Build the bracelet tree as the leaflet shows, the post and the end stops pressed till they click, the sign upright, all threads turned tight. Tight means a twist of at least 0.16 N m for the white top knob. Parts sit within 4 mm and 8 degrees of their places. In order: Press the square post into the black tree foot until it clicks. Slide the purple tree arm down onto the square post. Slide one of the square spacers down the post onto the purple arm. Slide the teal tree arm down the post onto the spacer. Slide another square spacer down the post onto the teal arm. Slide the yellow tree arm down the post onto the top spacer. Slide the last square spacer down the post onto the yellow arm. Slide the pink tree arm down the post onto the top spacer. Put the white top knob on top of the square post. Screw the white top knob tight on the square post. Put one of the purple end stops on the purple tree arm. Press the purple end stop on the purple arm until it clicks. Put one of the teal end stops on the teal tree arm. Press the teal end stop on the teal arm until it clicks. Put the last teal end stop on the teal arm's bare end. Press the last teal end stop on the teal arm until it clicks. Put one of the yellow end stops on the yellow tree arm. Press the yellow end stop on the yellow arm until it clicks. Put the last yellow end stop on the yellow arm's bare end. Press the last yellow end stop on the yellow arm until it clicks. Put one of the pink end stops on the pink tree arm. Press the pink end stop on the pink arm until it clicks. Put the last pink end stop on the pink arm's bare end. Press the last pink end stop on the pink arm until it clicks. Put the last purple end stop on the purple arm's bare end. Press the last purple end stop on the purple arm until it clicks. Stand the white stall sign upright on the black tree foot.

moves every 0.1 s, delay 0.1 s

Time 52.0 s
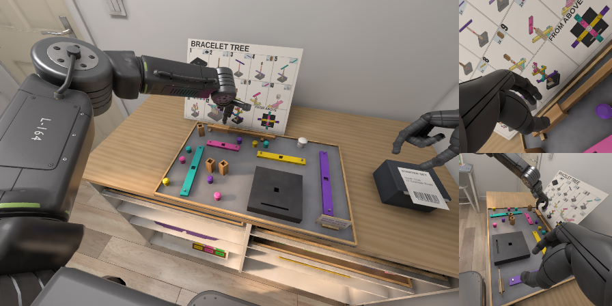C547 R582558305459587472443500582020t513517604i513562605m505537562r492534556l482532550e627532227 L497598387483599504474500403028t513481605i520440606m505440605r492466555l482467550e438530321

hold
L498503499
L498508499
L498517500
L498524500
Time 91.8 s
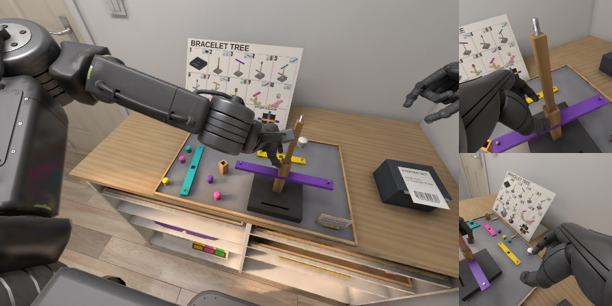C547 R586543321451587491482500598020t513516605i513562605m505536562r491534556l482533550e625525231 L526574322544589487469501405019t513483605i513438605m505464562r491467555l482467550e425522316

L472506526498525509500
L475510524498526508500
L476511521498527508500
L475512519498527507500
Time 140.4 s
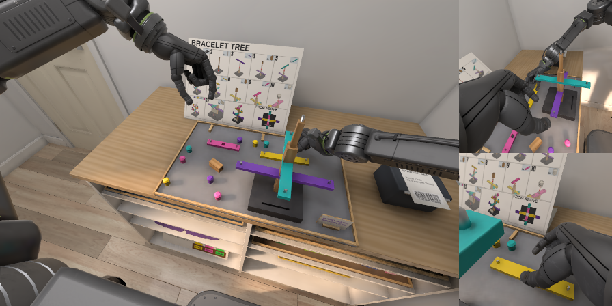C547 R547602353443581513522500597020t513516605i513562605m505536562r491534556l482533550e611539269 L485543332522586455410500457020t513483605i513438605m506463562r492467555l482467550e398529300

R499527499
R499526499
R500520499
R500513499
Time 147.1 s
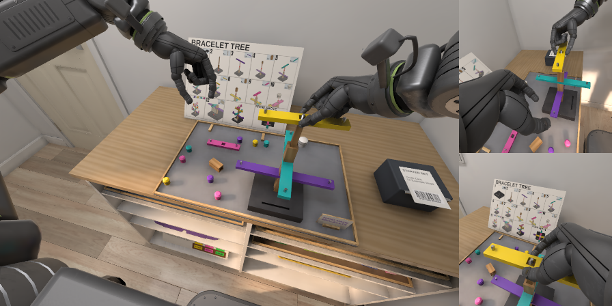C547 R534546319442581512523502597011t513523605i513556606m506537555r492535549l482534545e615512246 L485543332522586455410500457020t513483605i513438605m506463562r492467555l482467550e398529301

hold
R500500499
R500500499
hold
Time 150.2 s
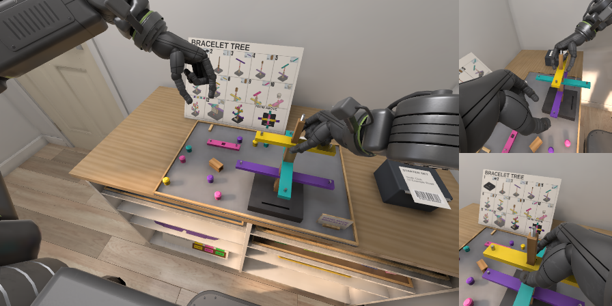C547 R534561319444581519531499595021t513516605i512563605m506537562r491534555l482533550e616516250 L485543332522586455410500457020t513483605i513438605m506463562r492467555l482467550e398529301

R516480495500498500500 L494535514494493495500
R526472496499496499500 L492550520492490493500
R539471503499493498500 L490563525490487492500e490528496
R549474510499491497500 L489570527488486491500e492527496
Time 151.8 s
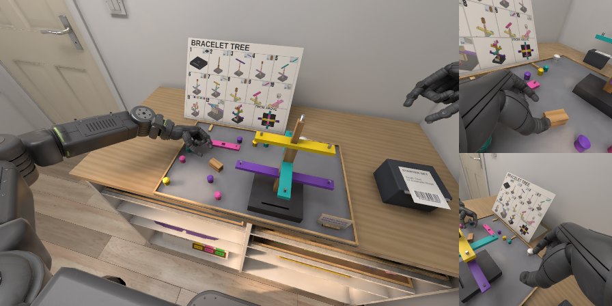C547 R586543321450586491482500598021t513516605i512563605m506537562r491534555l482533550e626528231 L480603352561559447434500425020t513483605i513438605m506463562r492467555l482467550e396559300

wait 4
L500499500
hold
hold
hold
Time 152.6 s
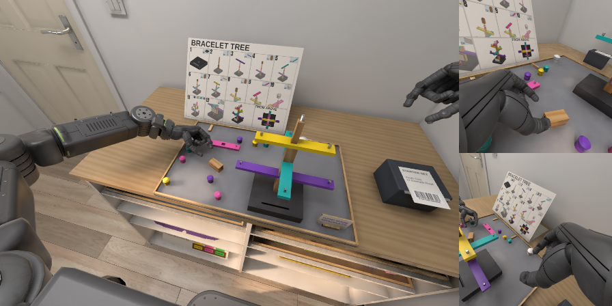C547 R586543321451587491482500598021t513516605i512563605m506537562r491534555l482533550e626528232 L480603352561559447434500425020t513483605i513438605m506463562r492467555l482467550e396559301

hold
L501502497
L503506494
L508512490e501512498
L511516487e502513499
L513519486
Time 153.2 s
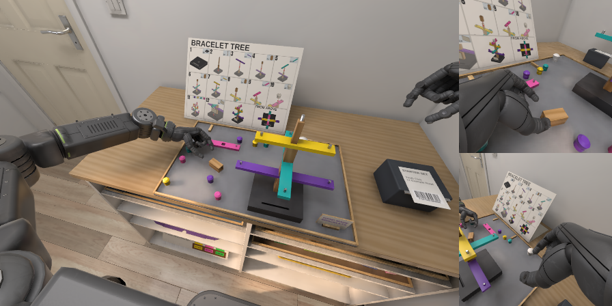C547 R586543321451587491482500598021t513516605i512563605m506537562r491534555l482533550e626528232 L482605351561559447434500425020t513483605i513438605m506463562r492467555l482467550e396561300

L513517487
L510514490
L507509493
hold
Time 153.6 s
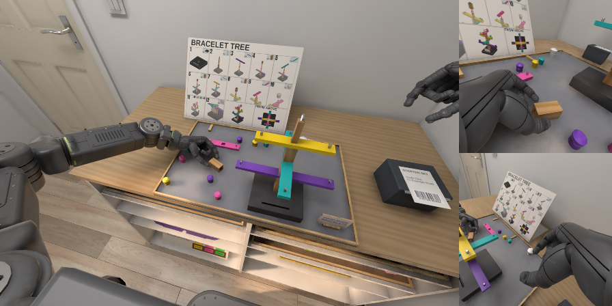C547 R586543321451587491482500598021t513516605i512563605m506537562r491534555l482533550e626528232 L486610347561559447434500425020t513483605i513438605m506463562r492467555l482467550e397563300

hold
hold
Lt500497500i500503500
Lt500495500i500505500
Lt500495500i500505500
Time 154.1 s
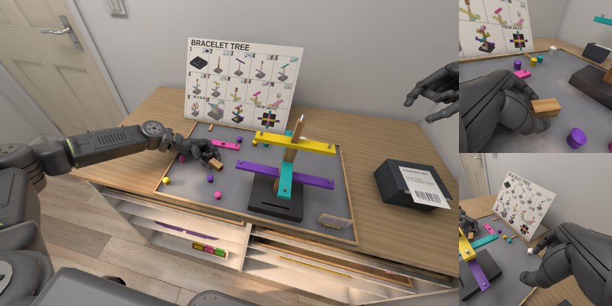C547 R586543321451587491482500598021t513516605i512563605m506537562r491534555l482533550e626528232 L486611347561559447434500425019t513482605i513439605m506463562r492467555l482467550e397564300

Lt500495500i500505500
Lt500496500i500505500
Lt499496500i500505500
Lt500498499i500503499
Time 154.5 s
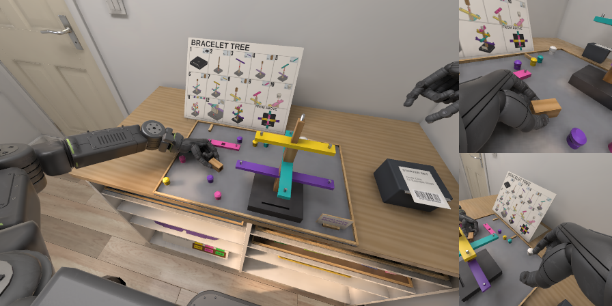C547 R586543321451587491482500598021t513516605i512563605m506537562r491534555l482533550e626528232 L486611347561559447434500425011t513477605i513445606m506463562r492467555l482467550e397564300

Lt500493498i501507498m500500499r500500499l500500499
Lt500492497i501509497m500500497r500500497l500500498
Li501508498l501500498
Lt501491498i501509498m500500497l501500498
Lm500500497r500500498l501500498
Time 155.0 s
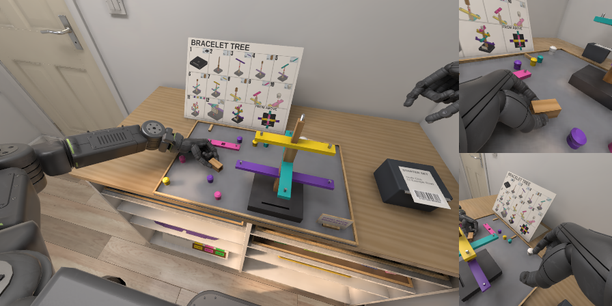C547 R586543321451587491482500598021t513516605i512563605m506537562r491534555l482533550e626528232 L486611347561559447434500425009t513476604i513446605m506463560r492467553l482467548e397564300

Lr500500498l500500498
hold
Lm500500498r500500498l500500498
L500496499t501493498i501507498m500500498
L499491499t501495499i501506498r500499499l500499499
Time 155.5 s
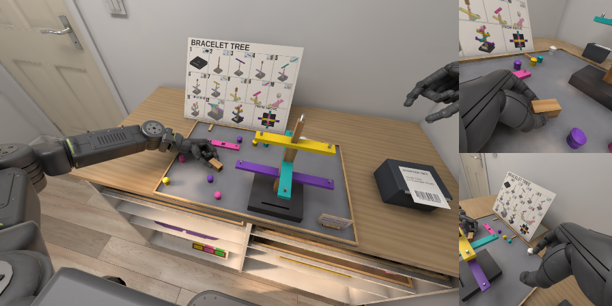C547 R586543321451587491482500598021t513516605i512563605m506537562r491534555l482533550e626528232 L486611347561559447434500425009t513476604i513446606m506463556r492467550l482467545e397564300

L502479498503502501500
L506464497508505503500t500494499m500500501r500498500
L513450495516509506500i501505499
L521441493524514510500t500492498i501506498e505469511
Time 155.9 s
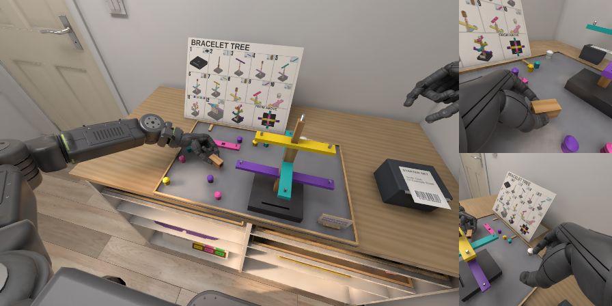C547 R586543321451587491482500598021t513516605i512563605m506537562r491534555l482533550e626528232 L488604346558562448432503427010t513477605i513446605m506463555r492465549l482466545e396561300

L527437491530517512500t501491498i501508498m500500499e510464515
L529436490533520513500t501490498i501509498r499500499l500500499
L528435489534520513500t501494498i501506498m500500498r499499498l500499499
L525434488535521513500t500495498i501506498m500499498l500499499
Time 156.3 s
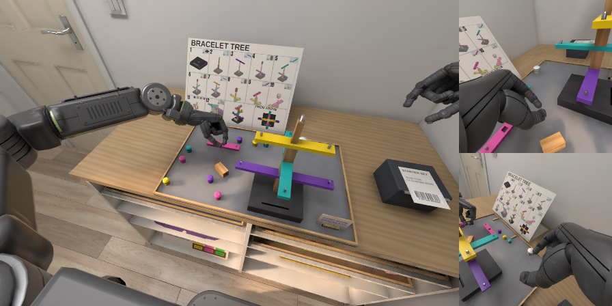C547 R586543321451587491482500598021t513516605i512563605m506537562r491534555l482533550e626528232 L495585344540584463418514445000t514468603i514454603m506463555r492465549l482466544e398551304

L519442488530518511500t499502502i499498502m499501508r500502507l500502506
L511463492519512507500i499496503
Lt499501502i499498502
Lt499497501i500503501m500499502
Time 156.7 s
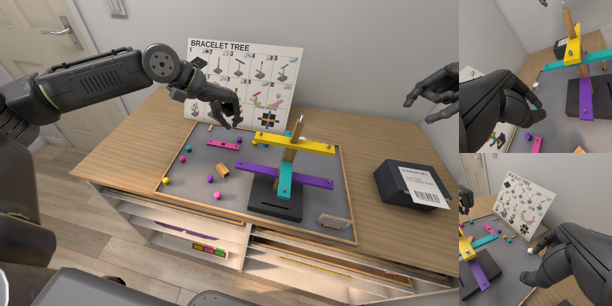C547 R586543321451587491482500598021t513516605i512563605m506537562r491534555l482533550e625528232 L501568342524596485408518466000t513469604i513452605m505464561r491467554l482467549e403541308

Lt500495500i501505500
Lt500498500i500503500
L497503500498499499500t500508500i499492500
L494509503494498498500t500514500i499486500
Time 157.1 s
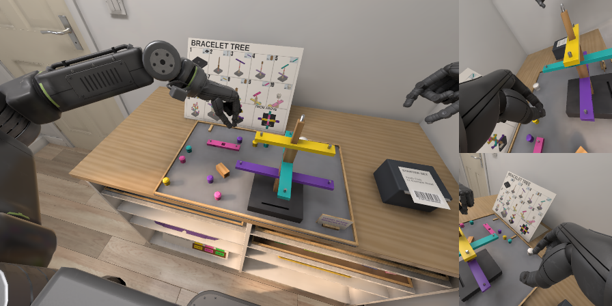C547 R586543321451587491482500598021t513516605i512563605m506537562r491534555l482533550e626528232 L501568342524596486407518467000t512466605i514455606m505463562r491467555l482468550e403541308

L488521507486496496500t500516500i499484499
L482533512478493494500
L477544516471491492500
L473551519466490491500
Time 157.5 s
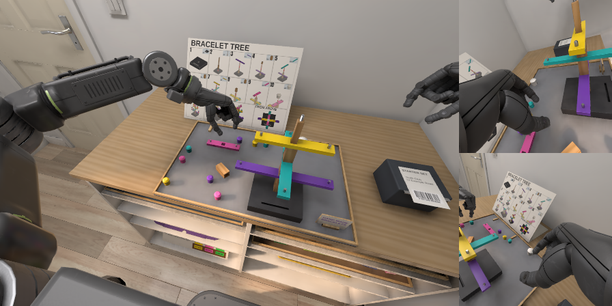C547 R586543321451587491482500598021t513516605i512563605m506537562r491534555l482533550e626528232 L497575344529591471410516459018t512482605i513439605m505463562r491467555l482468550e402545307

L471554519465490490500
L472554518466490490500e505532500
L477550513472491492500e506528500
L484546507478492494500e507523501
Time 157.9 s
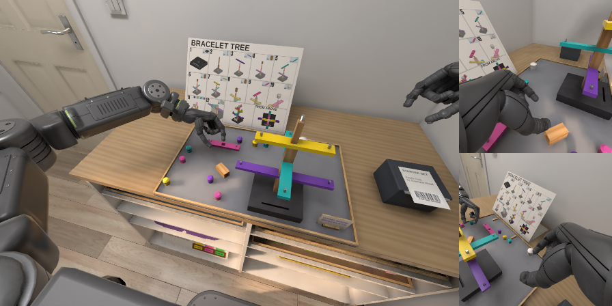C547 R586543321451587491482500598021t513516605i512563605m506537562r491534555l482533550e626528231 L488594350545567441418505444020t512483605i513438605m505463562r491467555l482468550e402558307

L493535499486495496500e505520499
L501522493492497498500e503512499
L504510492
hold
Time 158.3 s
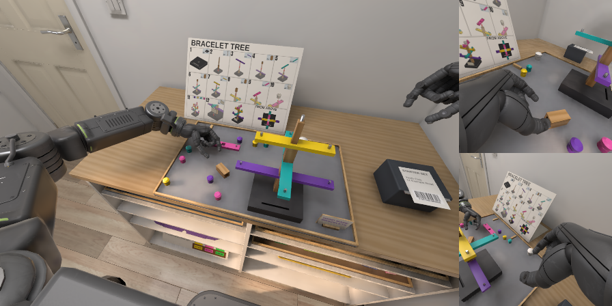C547 R586543321451587491482500598021t513516605i512563605m506537562r491534555l482533550e626528231 L487603349550557435420500440020t512483605i513438605m505463562r491467555l482468550e403563306

hold
hold
L501502497
L503505494
L507511489
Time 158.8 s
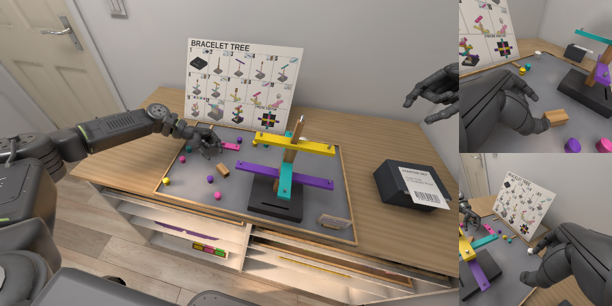C547 R586543321451587491482500598021t513516605i512563605m506537562r491534555l482533550e626528231 L488604349550557435420500439020t512483605i513438605m505463562r491467555l482468550e403563306

L510516485
L511518484
L510517484
L508513488
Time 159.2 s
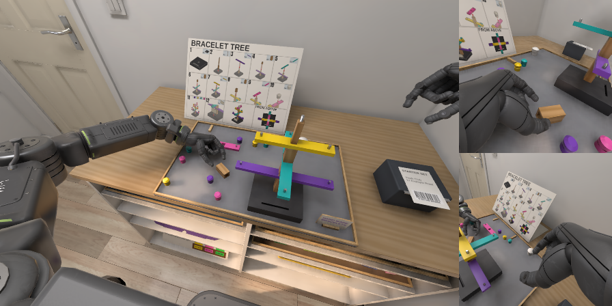C547 R586543321451587491482500598021t513516605i512563605m506537562r491534555l482533550e626528232 L490608345550557435420500440020t512483605i513438605m505463562r491467555l482468550e403565305

L505508491
hold
L501502498
L500501499
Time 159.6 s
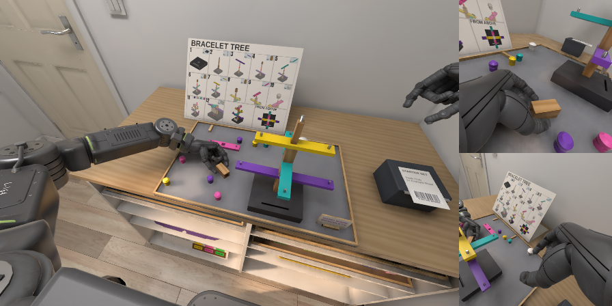C547 R586543321451587491482500598021t513516605i512563605m506537562r491534555l482533550e626528232 L493612342550557435420500439020t512483605i513438605m505463562r491467555l482468550e403567305

Lt500496500i500502500
Lt500494500i500504500
Lt500494500i500504500
Lt500494500i500504500
Lt500495500i500504500
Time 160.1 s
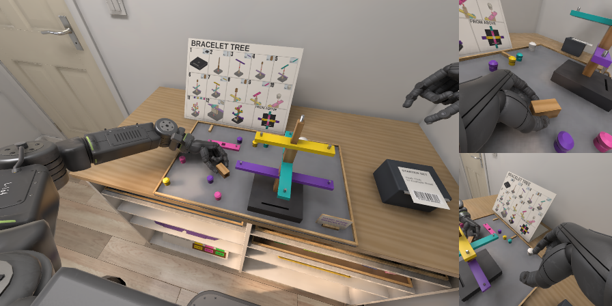C547 R586543321451587491482500598021t513516605i512563605m506537562r491534555l482533550e626528232 L493612342550557435420500439014t513478605i513441605m505463562r491467555l482468550e403567305

Lt500495500i500504500
Lt500499500i500501500
Lt501493497i501507498m500500499r500500499l500500499
Lt501486495i502514496m500500497r500500498l501500498
Lt502482493i503517494r500500497
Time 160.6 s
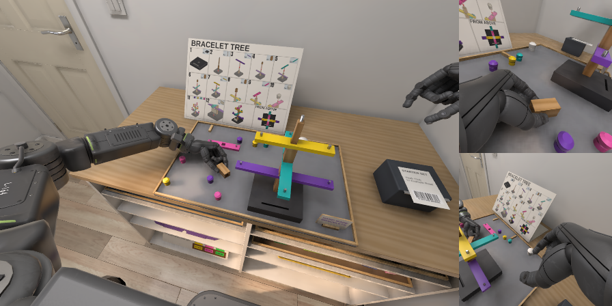C547 R586543321451587491482500598021t513516605i512563605m506537562r491534555l482533550e626528232 L493612342550557435420500439008t513474604i513444605m505463562r491467555l482468549e403567305

Lm500500497l501500498
Li502517494m500500497r500500498l500500498
Lt501484495r500500498l500500498
Lm500500497r500500498l500500498
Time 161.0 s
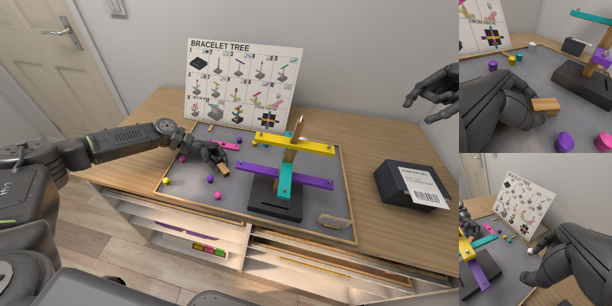C547 R586543321451587491482500598021t513516605i512563605m506537562r491534555l482533550e626528232 L493612342550557435420500440007t513473604i514444605m505463558r492467552l483467547e403567305

hold
Lt502483494m500500498r500500498l500499498
Li503516495m500500498r500499498
L499496499
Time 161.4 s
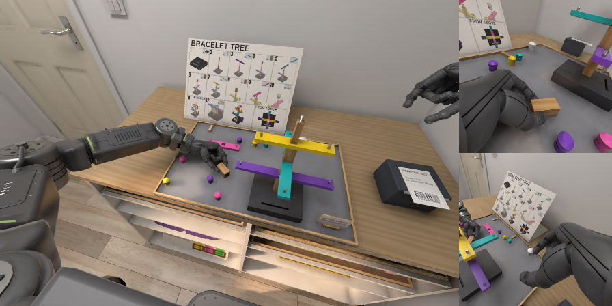C547 R586543321451587491482500598021t513516605i512563605m506537562r491534555l482533550e626528232 L493612342550557435420500440007t512474604i513445605m505463555r492467550l483467545e403567305

L499490499500500500500
L501477500504501500500t502486496i502514496m500499499r500499499l500499499
L506460501510502500500t501492498i500509498e495480502
L512443504518504501500t501493498i500507498e498473506
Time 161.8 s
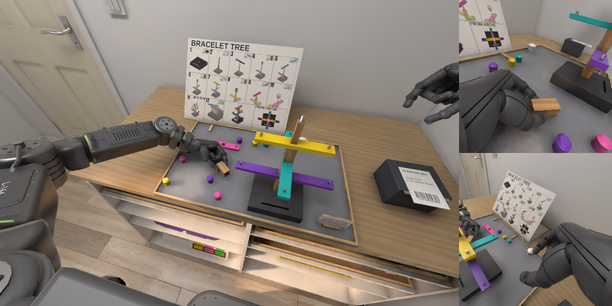C547 R586543321451587491482500598021t513516605i512563605m506537562r491534555l482533550e626528231 L493609342550558435420501440007t512473604i514444605m505463553r492466549l482466544e403566305

L521430506527507502500t501491498i500509498r500499499e502467509
L527423506534509504500t502489497i502511497e507462512
L531420502538511505500t502487496i502513496e512459514
L533420496540512507500t501493498i501508498r499499499e514457513
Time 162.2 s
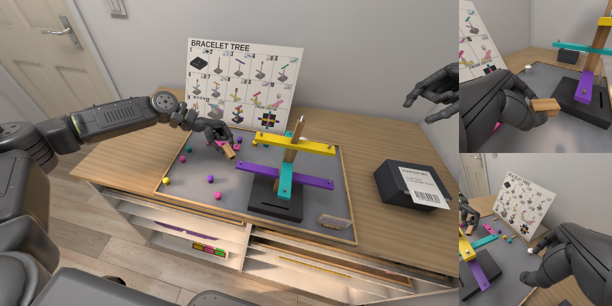C547 R586543321451587491482500598021t513516605i512563605m506537562r491534555l482533550e626528232 L500586345543577453415516449008t513474604i513444605m505462553r492465547l482465543e403552308

L533421487541513508500e516453511
L534424479542513509500i501507498r500499500
L534427471541514510500
L535432465541516511500
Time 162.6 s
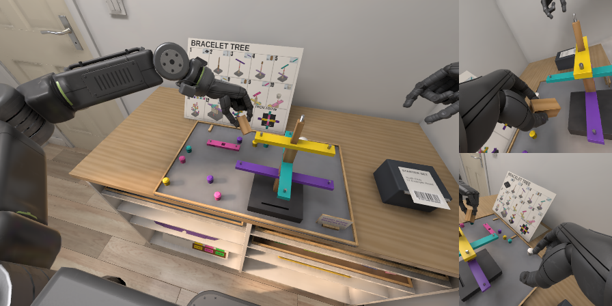C547 R586543321451587491482500598021t513516605i512563605m506537562r491534555l482533550e626528232 L509564343532594484408526470009t513474604i513444605m505462553r491464547l482465543e408540311

L536438460540517512500
L537444457538519513500e539448503
L537451455537520513500e542448499
L535461457533519512500
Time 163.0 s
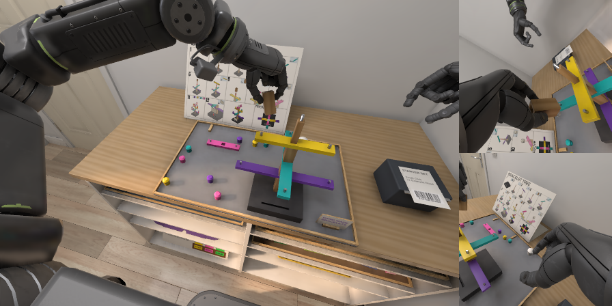C547 R586543321451587491482500598021t513516605i512563605m506537562r491534555l482533550e626528232 L521543332519595524402520499009t513474604i513444605m505462553r492464547l482465543e418523313

L530474462528516510500t501492498i501508498
L522488472520512507500i501507498
L513501483512508504500
L505508491506504502500
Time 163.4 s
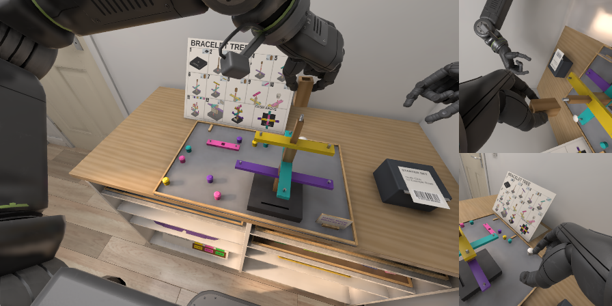C547 R586543321451586491482500598021t513516605i512563605m506537562r491534555l482533550e625528232 L532532320515583553403502524009t513474604i513444605m505462553r492464547l482465543e431509312

hold
hold
hold
hold
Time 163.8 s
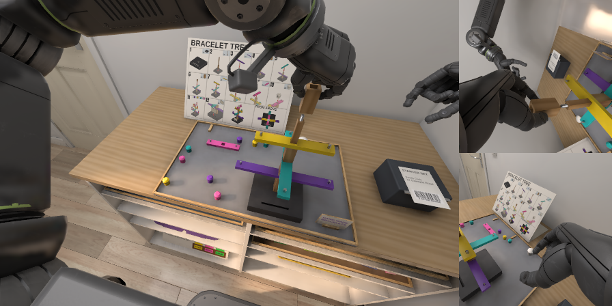C547 R586543321451587491482500598021t513516605i512563605m506537562r491534555l482533550e625528232 L533534318515582556403500526009t513474604i513444605m505462553r492464547l482465543e432509312

hold
hold
L498500500
hold
L498500500
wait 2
L498500499
L498501499500499500500
L497502499499498501500
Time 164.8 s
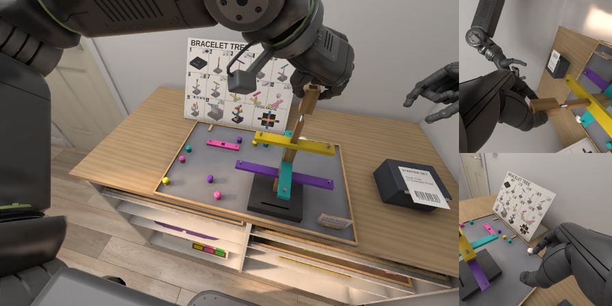C547 R586543321451587491482500598021t513516605i512563605m506537562r491534555l482533550e625528232 L533534319515582555403500526009t513474604i513444605m505462553r492464547l482465543e432510312

L497504499
L497505498499498501500
L498506499
L498507499
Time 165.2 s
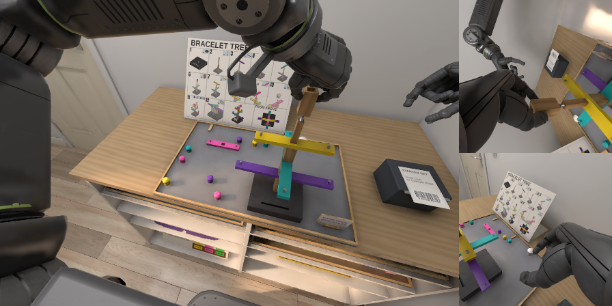C547 R586543321451587491482500598021t513516605i512563605m506537562r491534555l482533550e625528232 L532536318513583555403500524009t513474604i513444605m505462553r492464547l482465543e432510312

L499507499
L499507499
L499507499
L499507499
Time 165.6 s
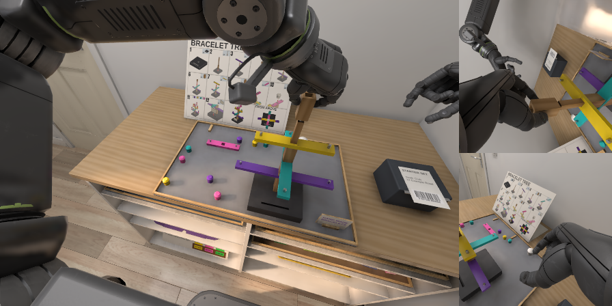C547 R586543321451587491482500598021t513516605i512563605m506537562r491534555l482533550e625528232 L532538318513583555403499523009t513474604i513444605m505462553r492464547l482465543e432511313

L498507499
L498506499
L498505499
hold
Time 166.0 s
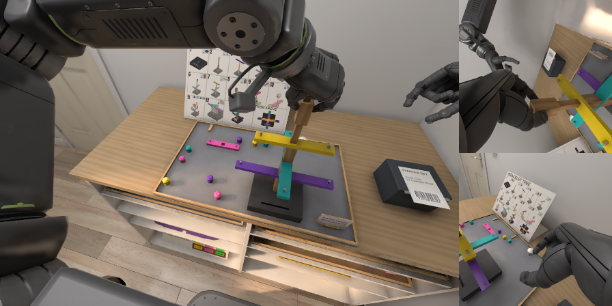C547 R586543321451587491482500598021t513516605i512563605m506537562r491534555l482533550e625528232 L532541318513583555403500523009t513474604i513444605m505462553r492464547l482465543e431512313

hold
Lt500493498
L499500499
hold
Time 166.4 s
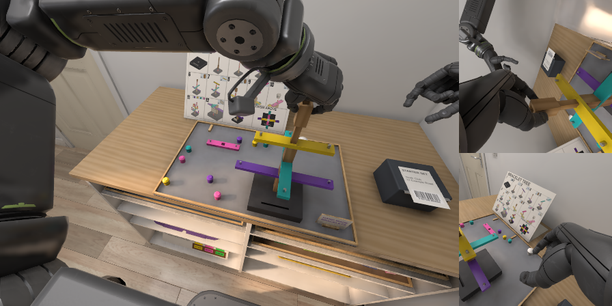C547 R586543321451587491482500598021t513516605i512563605m506537562r491534555l482533550e625528232 L532541318513583555403500523009t513474604i513444605m505462553r492464547l482465543e431512313

hold
hold
L498507499
L498516499
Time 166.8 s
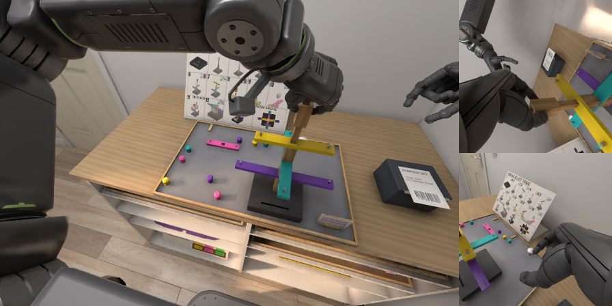C547 R586543321451587491482500598021t513516605i512563605m506537562r491534555l482533550e625528232 L532541318513583555403500523009t513474604i513444605m505462553r492464547l482465543e431512313

L499526499e500508504
L499530500500500501500
L499526499
L499517499t500495499i501506499
